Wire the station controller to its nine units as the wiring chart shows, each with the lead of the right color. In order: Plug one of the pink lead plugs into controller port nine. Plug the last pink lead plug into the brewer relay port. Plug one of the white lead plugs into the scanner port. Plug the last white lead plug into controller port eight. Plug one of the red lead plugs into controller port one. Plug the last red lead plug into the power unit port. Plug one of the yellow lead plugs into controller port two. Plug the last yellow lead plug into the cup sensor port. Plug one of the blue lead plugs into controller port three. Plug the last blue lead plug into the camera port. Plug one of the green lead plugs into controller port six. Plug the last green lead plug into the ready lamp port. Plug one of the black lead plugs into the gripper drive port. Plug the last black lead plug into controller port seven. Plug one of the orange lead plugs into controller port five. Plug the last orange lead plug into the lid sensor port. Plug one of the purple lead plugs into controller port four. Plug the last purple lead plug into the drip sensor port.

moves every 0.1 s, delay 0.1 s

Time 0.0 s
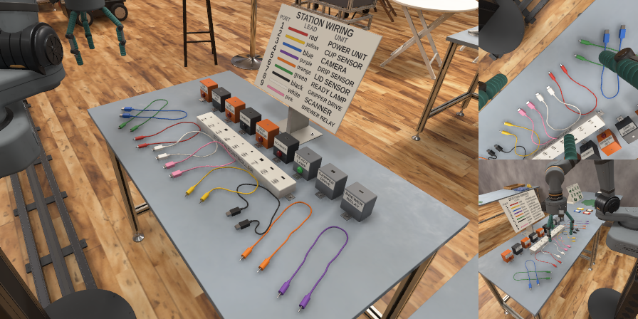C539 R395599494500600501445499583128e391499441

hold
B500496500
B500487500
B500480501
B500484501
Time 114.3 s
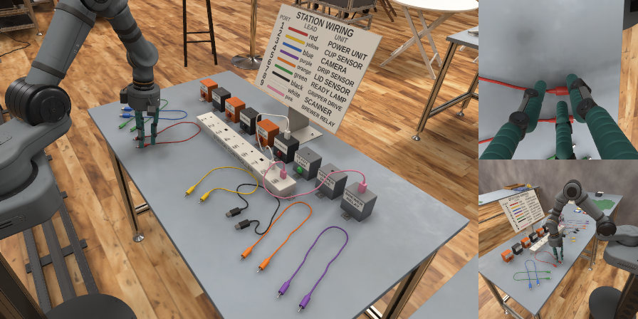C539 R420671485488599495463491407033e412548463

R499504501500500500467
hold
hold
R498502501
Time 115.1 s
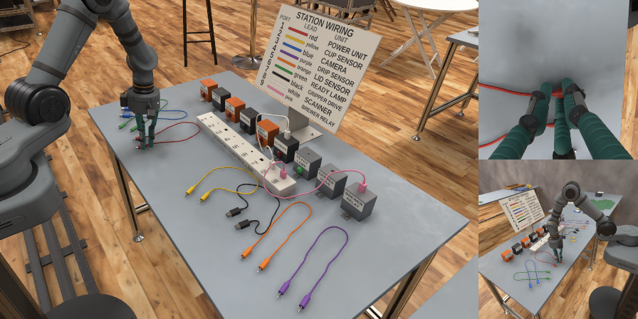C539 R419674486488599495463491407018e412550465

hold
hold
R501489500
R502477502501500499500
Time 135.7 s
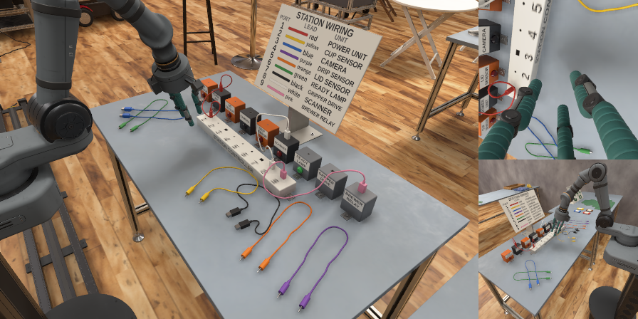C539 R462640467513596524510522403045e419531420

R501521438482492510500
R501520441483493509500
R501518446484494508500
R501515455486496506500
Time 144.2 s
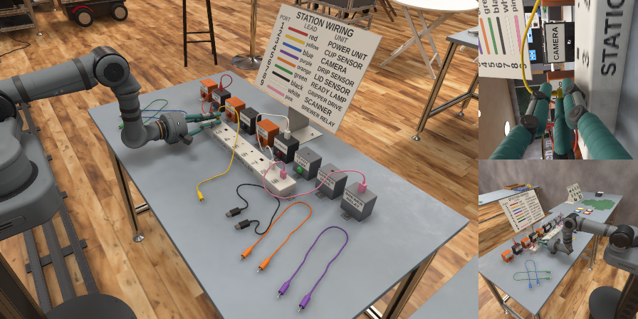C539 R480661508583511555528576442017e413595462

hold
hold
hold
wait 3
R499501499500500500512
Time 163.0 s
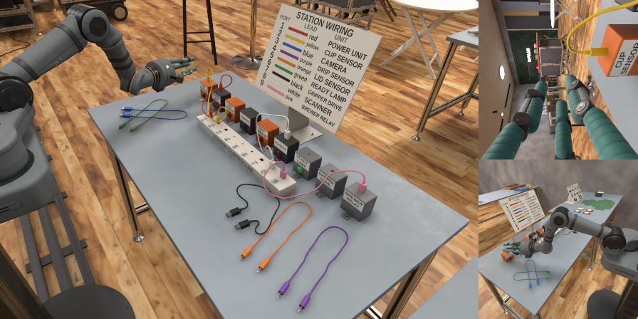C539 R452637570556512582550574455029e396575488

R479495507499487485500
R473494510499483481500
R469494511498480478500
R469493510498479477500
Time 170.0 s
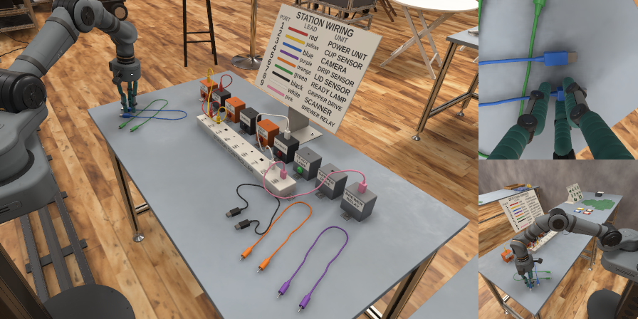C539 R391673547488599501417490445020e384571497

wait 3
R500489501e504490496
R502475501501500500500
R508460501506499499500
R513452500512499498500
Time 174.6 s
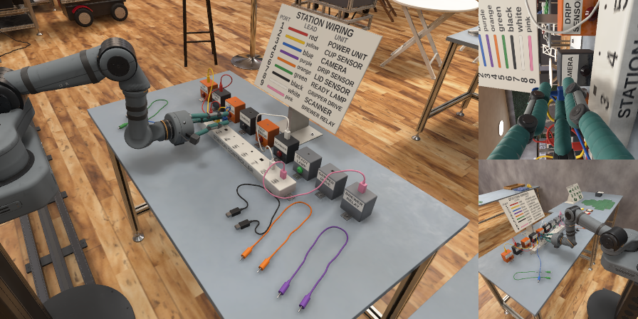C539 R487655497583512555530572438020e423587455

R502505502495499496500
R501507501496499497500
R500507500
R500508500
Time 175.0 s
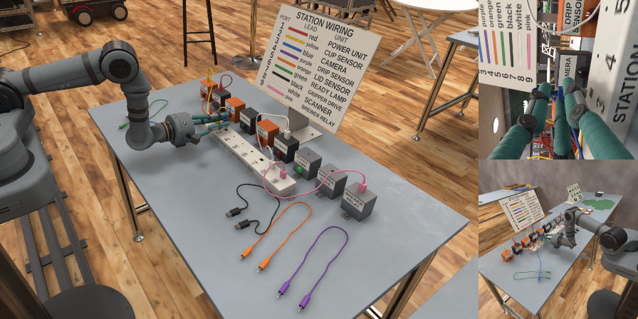C539 R488656497583512555533568435020e423589455

R500509500
R500506501
R500505501
hold
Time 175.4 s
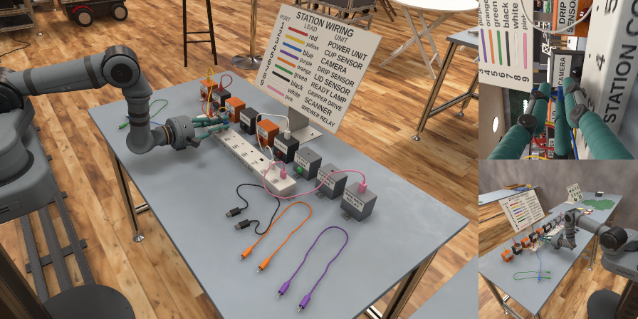C539 R487659497583511555534568435020e424592455

hold
hold
hold
R500506501499500501500
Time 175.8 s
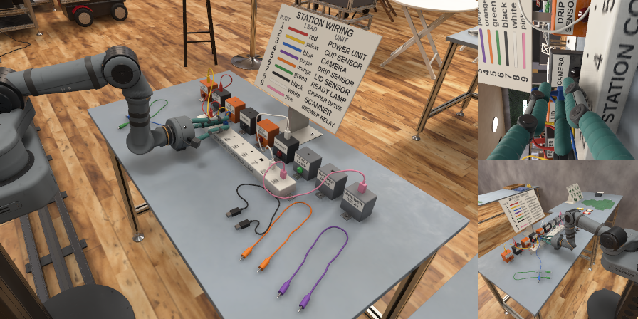C539 R487659497583512555534568435020e424592455

R501510501499500502500
R501514500500499503500
R501516500
R500515501499500501500
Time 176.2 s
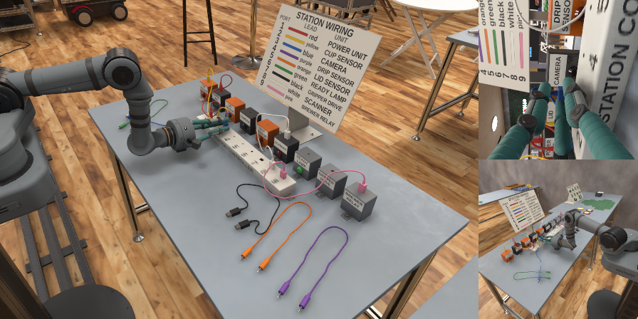C539 R488661497582511556534568436020e425595455

R500514501497502501500
R500514501
R500513501497502504500
R500507501498501503500
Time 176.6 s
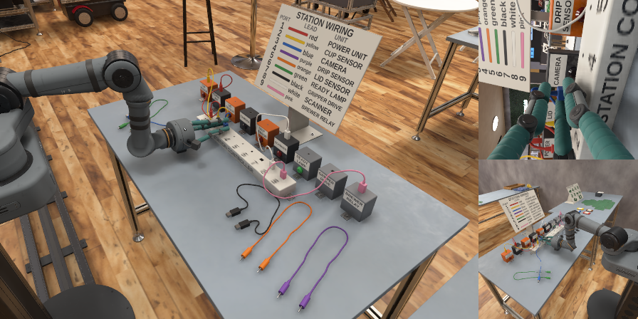C539 R488661497583511555534567434020e424595456

R500502500500500502500
R500500500
hold
hold
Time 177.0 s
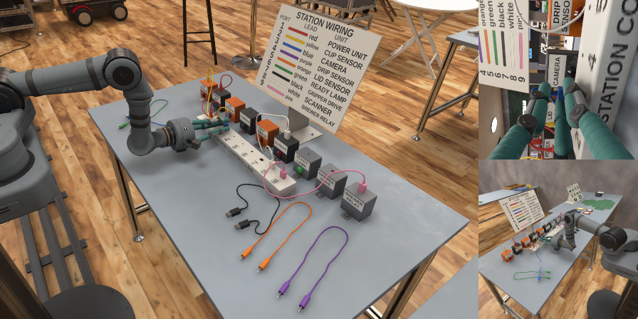C539 R488661497583512555533568434020e424594455

R500501500500500500512
hold
hold
hold
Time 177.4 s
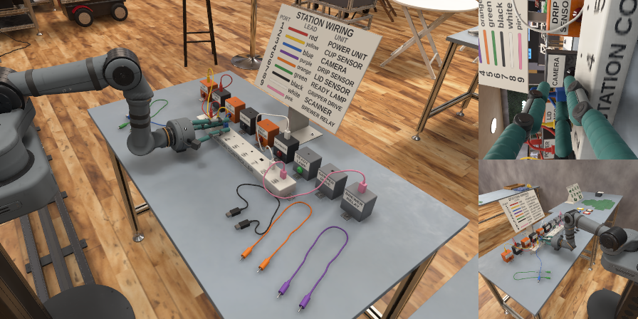C539 R488661497583512555533568434032e424594455

R498499499
R490497494
R481492488500500500513
R474479484501500500500
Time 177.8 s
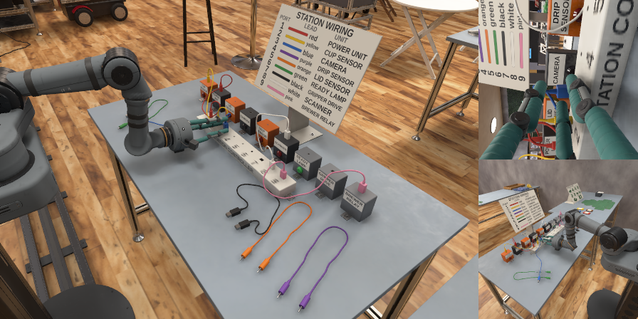C539 R485661495583513555533568434032e423593455

R473466486502500503500
R476465504505501513500
R481473526508502523500
R483484539509503529500
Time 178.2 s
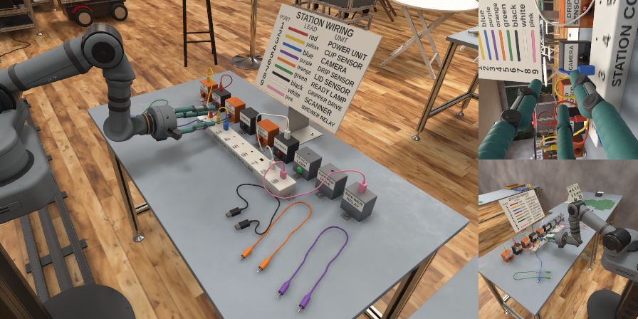C539 R474648494581521555523575438045e417578452

R483492542509504531500
R479495541507504531500
R475497540504504530500
R470499538502504529500
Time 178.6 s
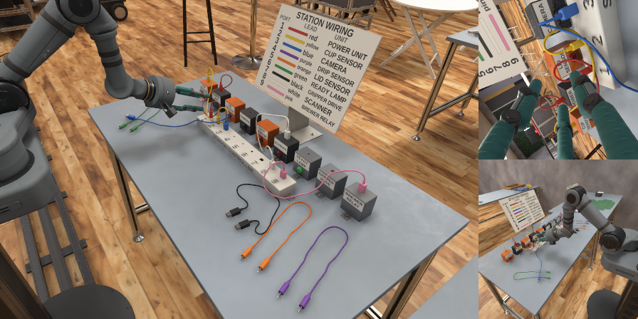C539 R464644514566551554478583449045e400550464

R466501535500504529500
R462502531497504528500
R459503528495505527500
R456504524494506525500
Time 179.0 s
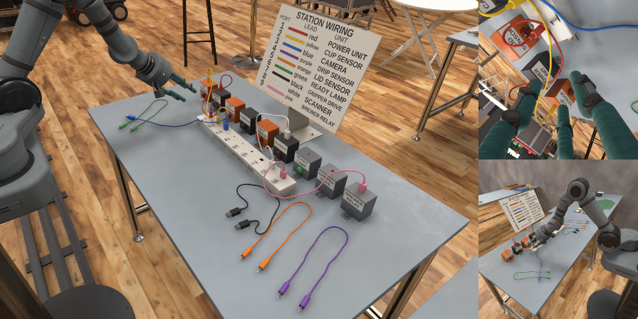C539 R448644529543576549443565450045e392542466

R455505520492506524500
R450506516490506523500
R446508512488507523500
R442509508486508522500
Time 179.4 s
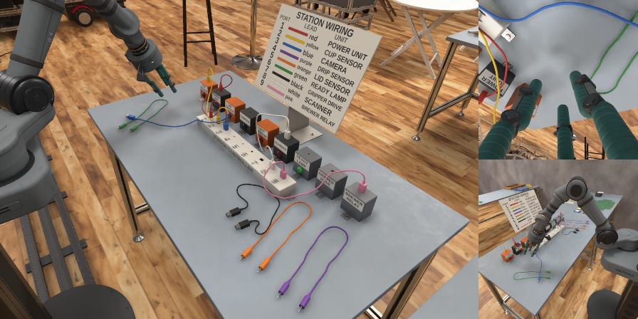C539 R427646536519592534420534450045e390542471

R442509504485508520500
R445510501485507518500
R450510499486506516500
R461508498488505512500
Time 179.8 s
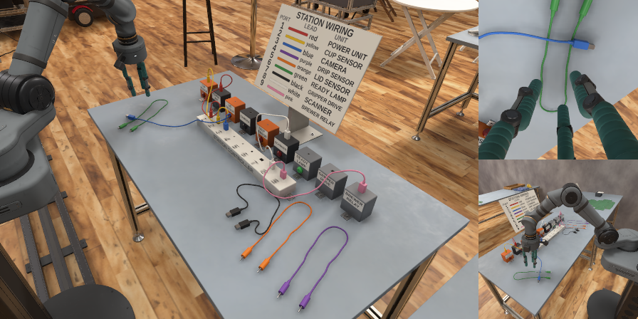C539 R406649537498599514411505455045e388547479

R472506498491504509500
R485504499
R496502499499501502500
hold
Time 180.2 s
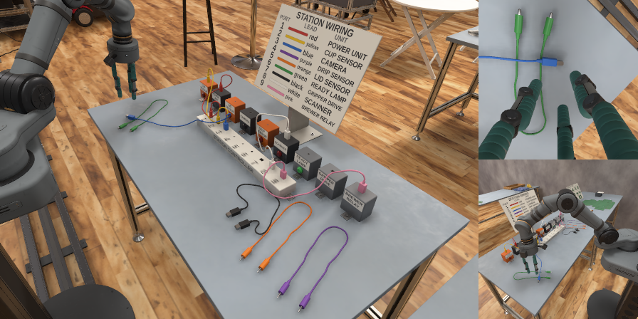C539 R396651537489599504409491460045e387552485

hold
hold
hold
R502512494500502500489
R504524488500505500500
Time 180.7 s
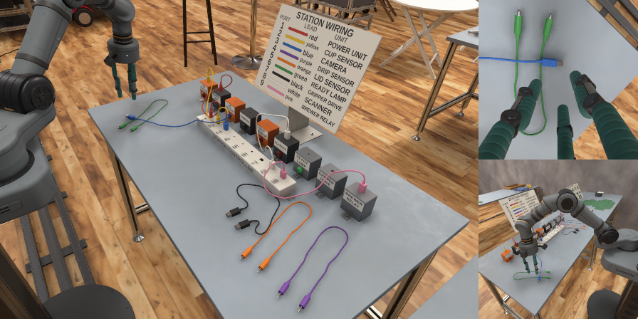C539 R396652537488599504409491460045e387552485

R504531485500507500500
R504531485501507500500
R502530489500505500500
R501526494500503500500
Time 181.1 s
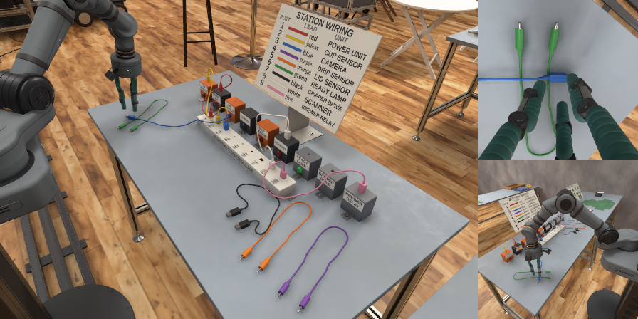C539 R398665530488599505405490469034e390555486

R499520498
R499513500500500500496
R499507500
hold
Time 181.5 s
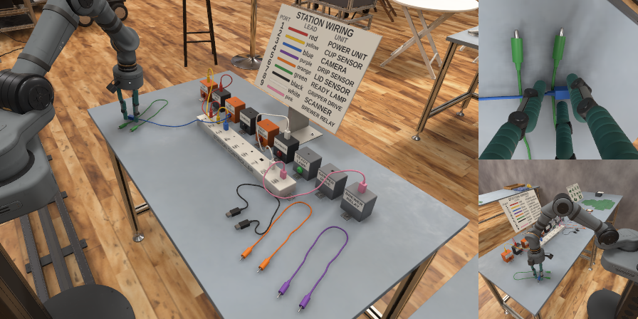C539 R397673530488599505405490471033e391558488

R500501500
R500502500500500499470
R499503500
hold
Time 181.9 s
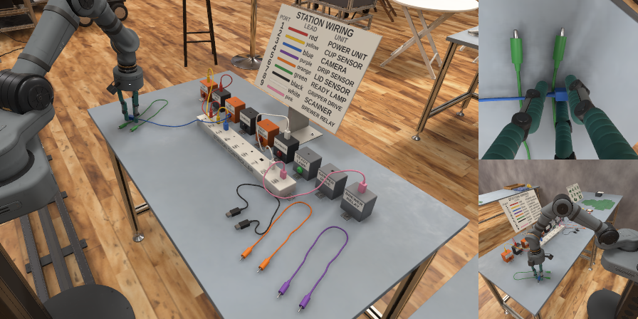C539 R398673530489599505405491471024e390558488

hold
hold
hold
hold
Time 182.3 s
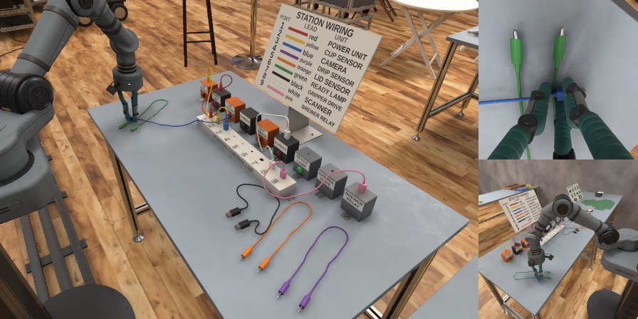C539 R397673530489599505405491471019e390558488

hold
R500490500
R501477498501499499500
R508467489502497493500
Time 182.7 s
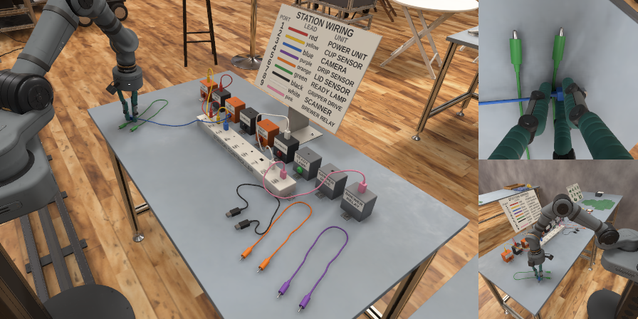C539 R397671530489599505405491471019e389555486

R514465478503494487500
R520473469504492481500
R523484466504491479500
R519491471503491483500
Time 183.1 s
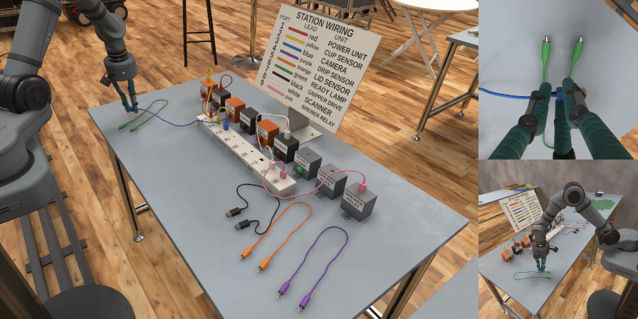C539 R404658519510599512409514462019e381541472

R514495477503491488500
R513497480503492490500
R513497481503493491500
R513497479503492492500
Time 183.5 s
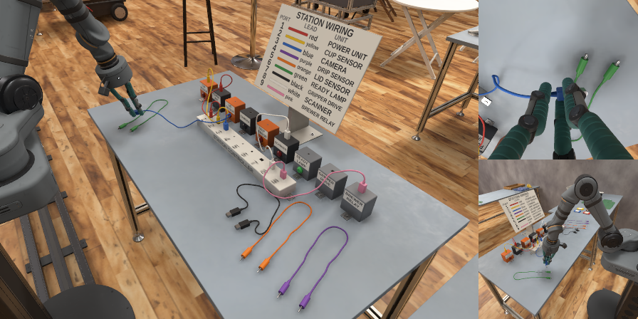C539 R410656510523595519417530453019e377538466

R514497474505488495500
R516498470506485497500
R518499467506484498500
R521501463506482501500
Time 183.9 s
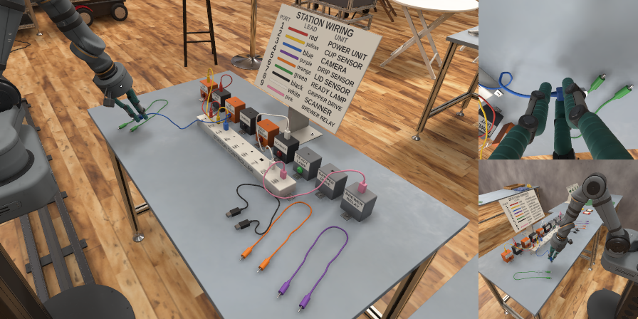C539 R417655498526591533431541440018e376537453

R522502461507479506500e552500470
R520504463508478512500e565505470
R516506463506479516500e572509472
R515506466504481517500e573514476
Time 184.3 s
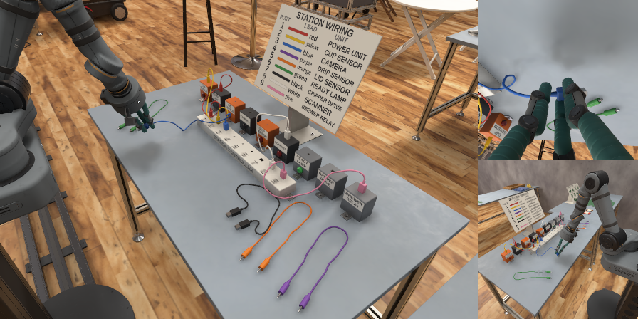C539 R425656482504588547448543426018e400539440

R514508468504483517500e571520476
R514512470503484517500e567527480
R512517473503485515500
R508524480502489511500
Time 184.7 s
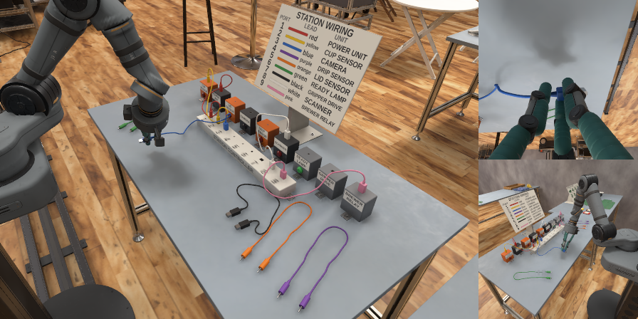C539 R430659470474583549457536417018e422546433

R505529488501494507500
R503526494500497503500
R501519498
R500510500
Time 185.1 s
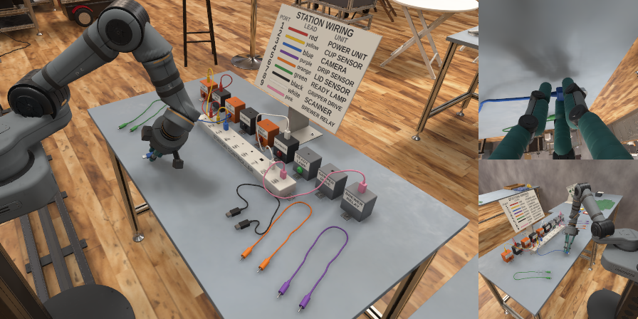C539 R433670463457577547463533413019e440560429

R500503501
R500501501500500499500
hold
hold
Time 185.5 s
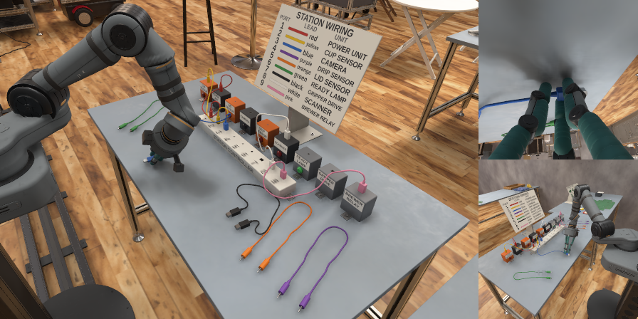C539 R433673463458578547464533413018e441561429

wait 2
R503491496501499500500
R507482490501496499500
R514480475502489498500
R522485460503482498500
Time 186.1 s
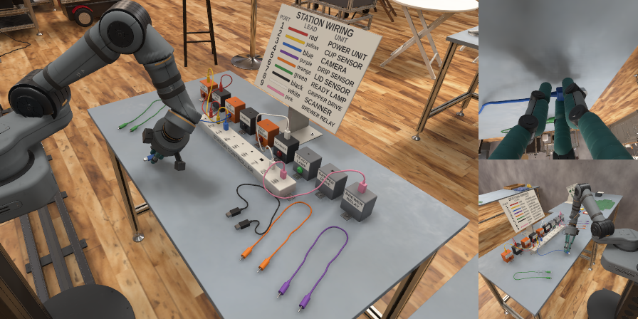C539 R434669462458578546466534412018e440558428

R529491451504478498500
R531495447503477498500
R530499445501478499500e524518480
R530502445499480500500e525521481
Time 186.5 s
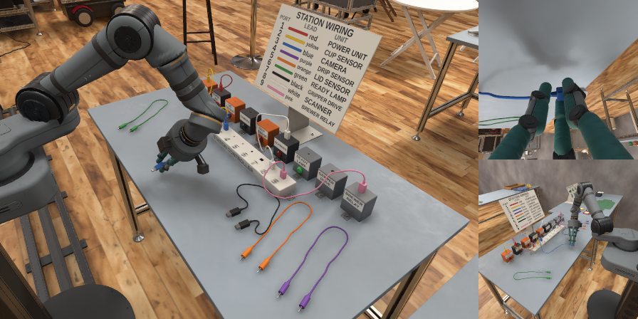C539 R446664439447578533499539408018e450562417

R529505448497482501500e524523484
R528508451496484501500
R523512459496487501500
R518515468497490500500
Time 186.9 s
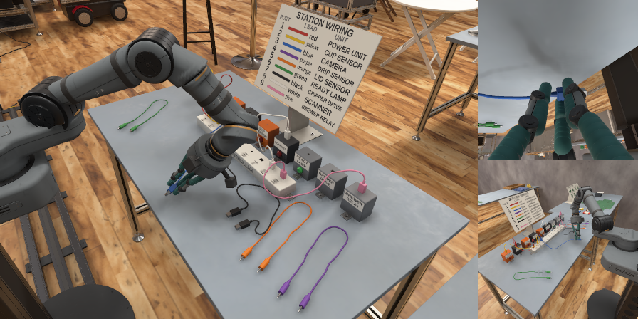C539 R458666417439578516522535409018e460572410

R511517481498494500500
R505516491
R501510497499499499500
hold
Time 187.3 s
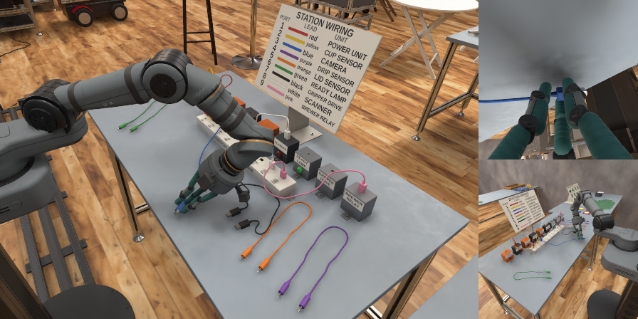C539 R462672410437577510528534410019e464578408

hold
hold
R500501500501500500512
R500499500501500500524
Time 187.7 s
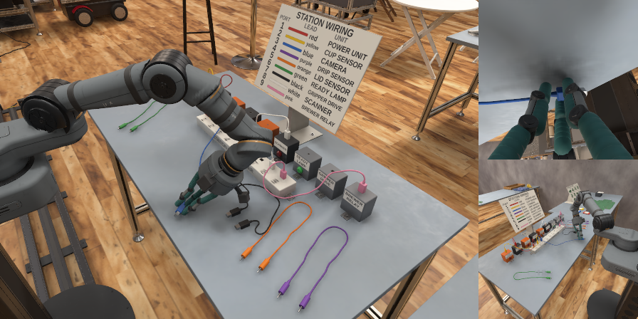C539 R462672410438578509529533410018e463578408

hold
R500498500500500500530
R500498501
R500498501
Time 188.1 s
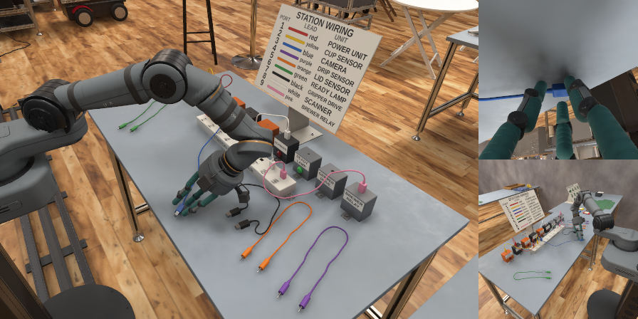C539 R462672410438578509529534410039e463577408

hold
R501499500
hold
R500500500
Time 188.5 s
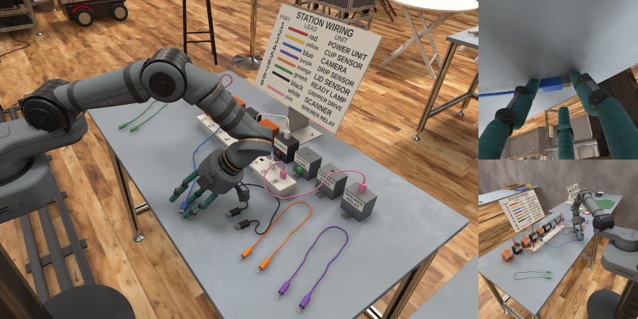C539 R462671410438578509529534410053e463577408

hold
hold
R500488501500501500491
R502477503500505500500
R506473510499515501500
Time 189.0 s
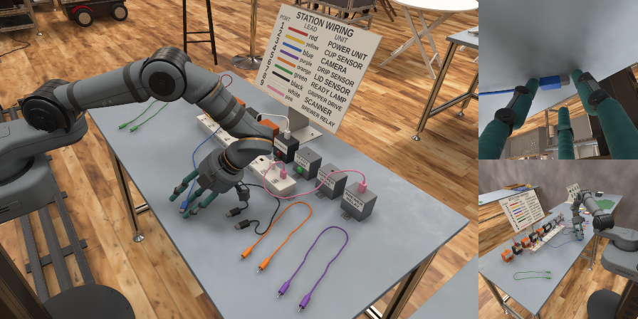C539 R462669410438578510528534410053e463575408

R510475517499525501500
R514480520499531501500
R514485522499534501500
R514489522500535501500
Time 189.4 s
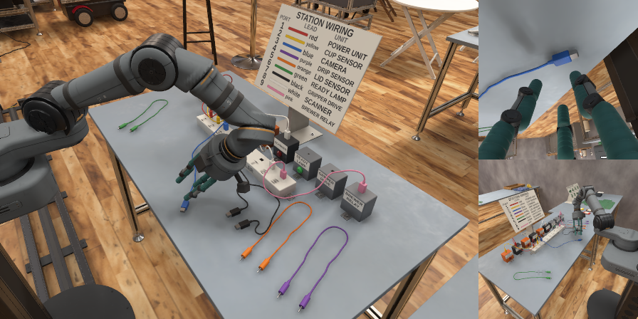C539 R466659416444578527498532405045e460568404

R515492522500535501500
R516493521500535502500e485489494
R515493519500535503500
R514493517500534504500
